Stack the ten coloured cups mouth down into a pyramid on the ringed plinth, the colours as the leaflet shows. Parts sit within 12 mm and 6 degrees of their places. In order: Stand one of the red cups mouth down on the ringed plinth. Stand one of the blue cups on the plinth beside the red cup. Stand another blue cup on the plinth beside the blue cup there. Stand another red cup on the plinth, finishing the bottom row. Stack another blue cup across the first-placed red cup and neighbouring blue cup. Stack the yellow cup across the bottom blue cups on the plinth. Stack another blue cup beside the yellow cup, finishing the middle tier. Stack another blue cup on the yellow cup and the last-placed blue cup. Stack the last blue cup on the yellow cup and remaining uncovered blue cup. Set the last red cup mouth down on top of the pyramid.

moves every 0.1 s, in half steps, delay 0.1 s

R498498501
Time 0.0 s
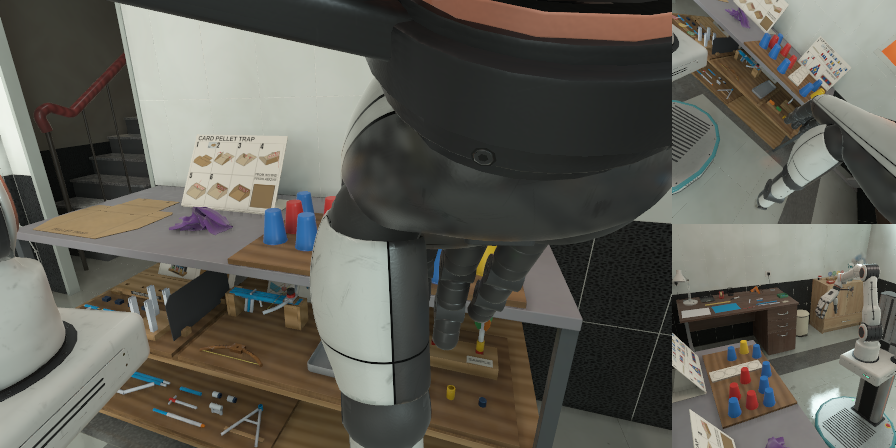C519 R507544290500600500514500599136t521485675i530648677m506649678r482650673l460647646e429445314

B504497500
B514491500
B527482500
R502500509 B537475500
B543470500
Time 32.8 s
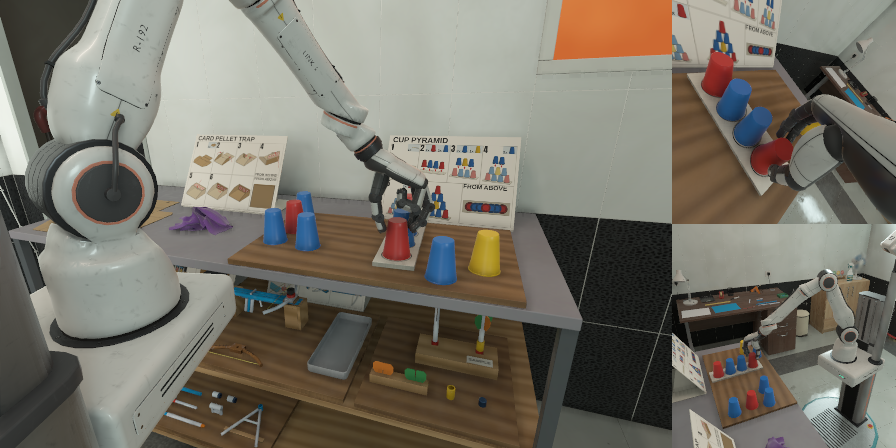C519 R536575461500600500599500515057t521526677i534604678m509604678r486559583l469558575e450446392

R496448501t500486500i500515500m500515500r500496505
R484448505t500492500r500497505l500500502
R467458514500498500500r500500503l500500502
R439472526500496500500r500500503l500500502
R414482536498496501500
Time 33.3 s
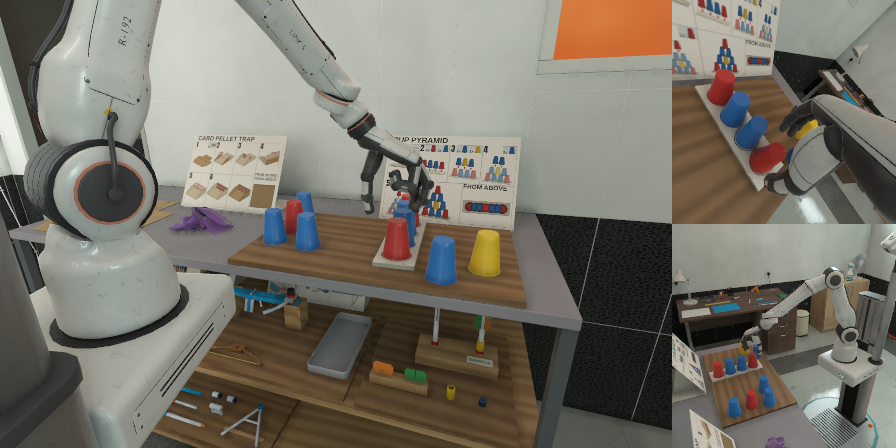C519 R531564463500600500599500516089t521511677i534621678m509621678r486556590l469557582e445443387

R403492540498496501500r500501502l501499501
R400498542500494500500r500501502l501499501
R400502542500494500500
R399506543500494503500r499501502l500500501
R399506543500494503500
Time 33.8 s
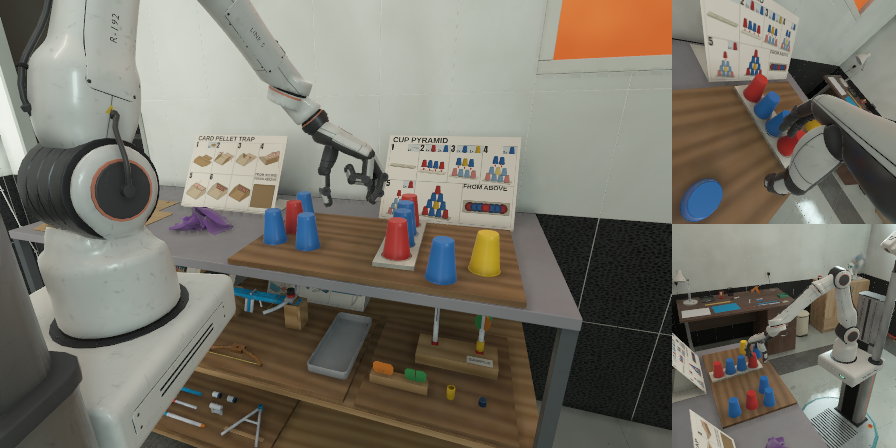C519 R505562475502600500598498520089t521511677i534621678m509621678r486556593l470556584e436441386

R399508543500494503500r500501501
R400508542500494503500
R400508542500494503500
R400510542500494503500
R402512541500494503500
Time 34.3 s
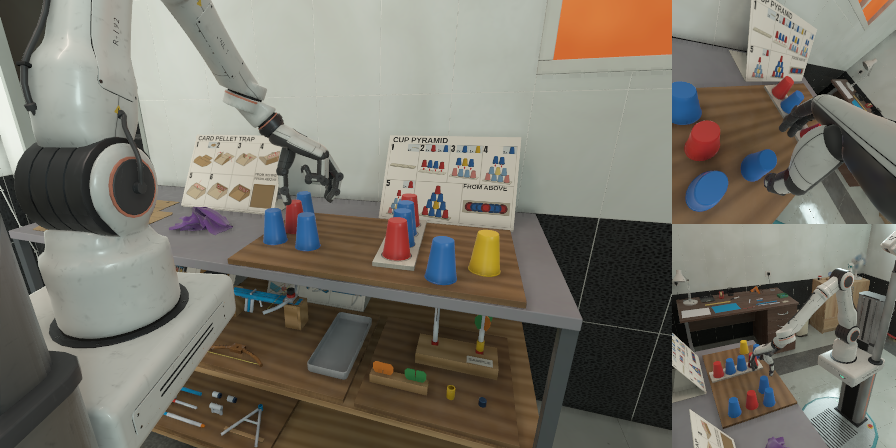C519 R478564487502600500597499525089t521511677i534621678m509621678r486557594l470556585e430441390

R409512540500494503500
R418512535501494504500
R435510527501496504500
R451508519500496503500
R476504512
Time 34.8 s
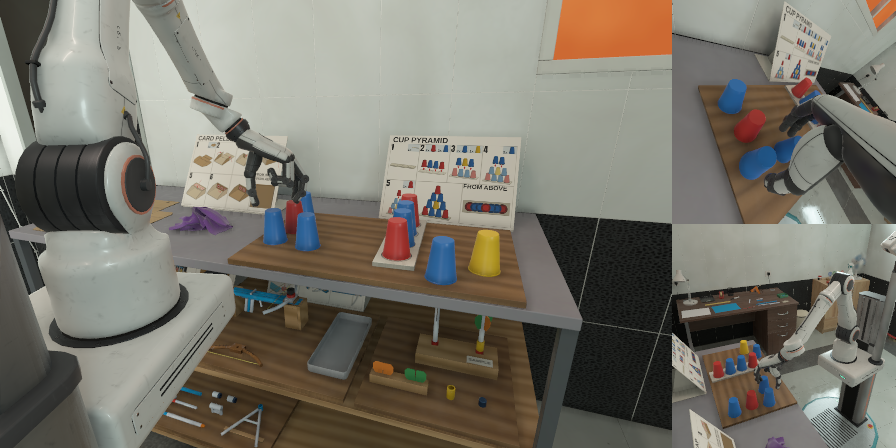C519 R456567496501600499596499529089t521511677i534621678m509621678r486557594l470556585e424444397

R494502502
hold
hold
hold
hold
hold
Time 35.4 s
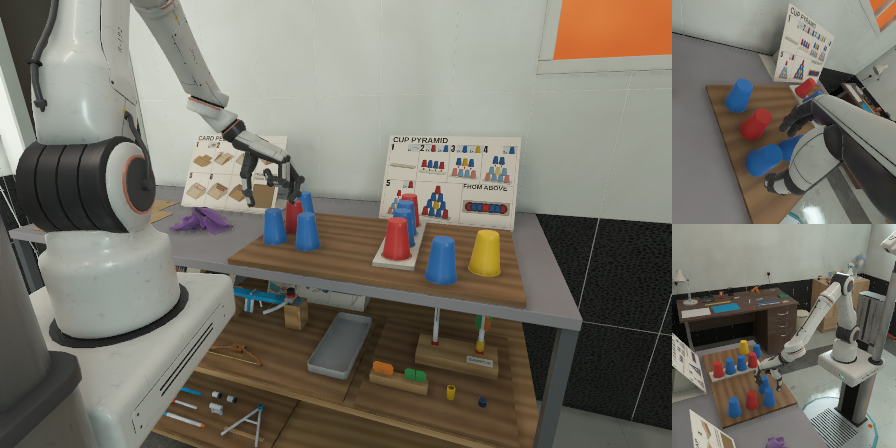C519 R454568497500600499595500530089t521511677i534621678m509621678r486557594l470556585e424444398

R503498497
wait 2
R500498497
hold
R500512497t500506500i499495500m500494500
R502540499t500511500i499489500m500489500
R502558499t500512500i500488500m500488500
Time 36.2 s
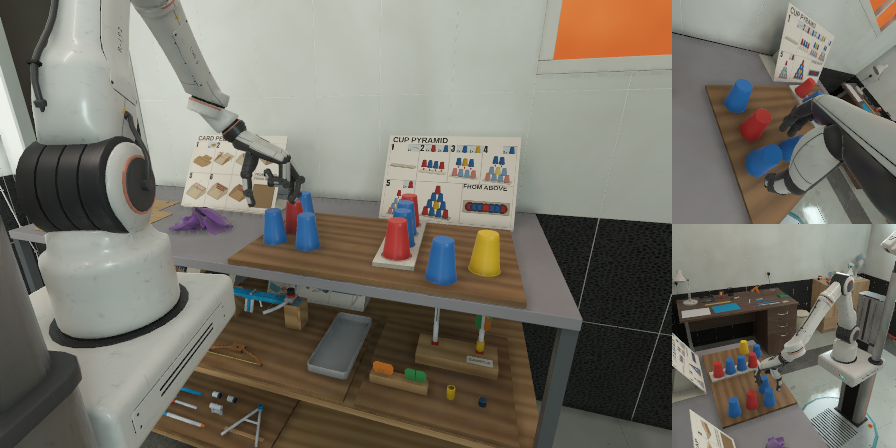C519 R454569497500600499595500530086t521512677i534620678m509620678r486557594l470556585e424445399

R502556499t500511500i500488500m500488500
R500538497t500510500i500488500m500487500
R500520497t500509500i500487500m500488500
R500506497t500510500i500494500m500494500
Rt500499500i500499500m500499500
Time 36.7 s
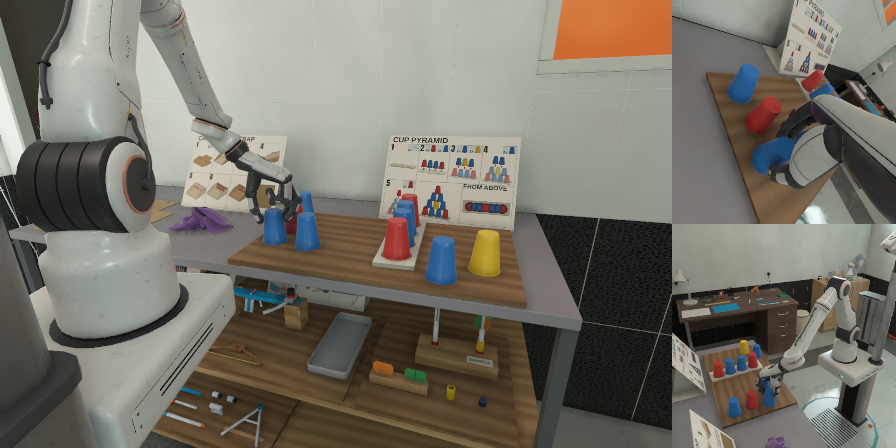C519 R454581497500600499595500530048t521530677i534599678m509598678r486557594l470556585e424448406

R500500497t501503499i500498499m499499499r500500498l501500498
Rt501504499i499497499m499497499r500500496l501500496
Rt501507499i499495499m500495499r500500496
R502488499m500496499r500500496l501501496
R502470499r500500496l501501496
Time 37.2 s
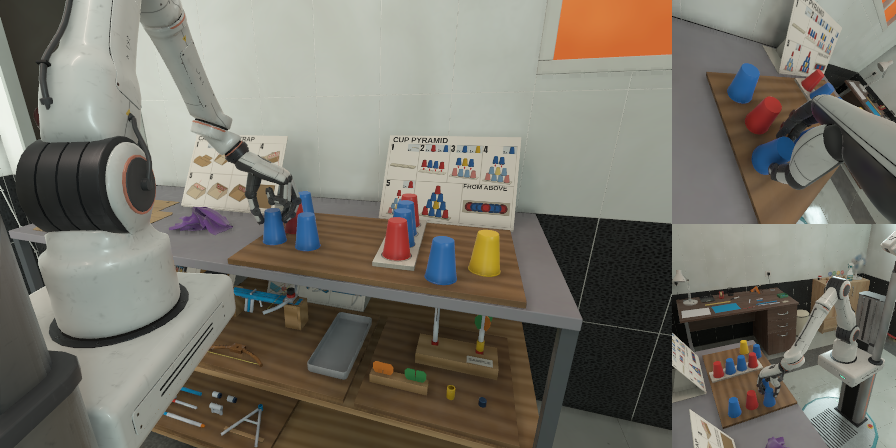C519 R454581497500600499595500530045t521530677i533597678m509596678r486557590l470556581e424448406

R504446499t500507499r500500496
R507424499r500501496l500500497
R520410499500502500500r499501496l500501497
R537408501
R555418504498502501500r499502498l500501498
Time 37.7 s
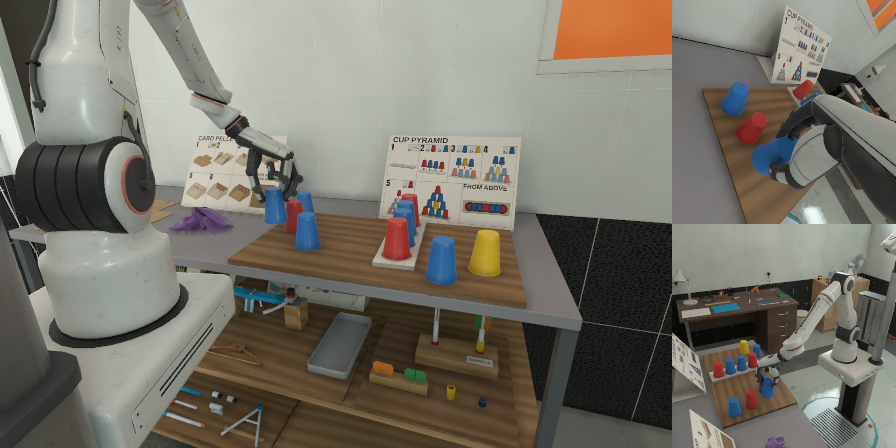C519 R458563497500600500596500529044t521531677i533597678m509596678r486558583l470558575e424444397

R576434508500504500500
R590456509500504500500
R597470509500504500500
R600480509500506500500
R603486509502506499500
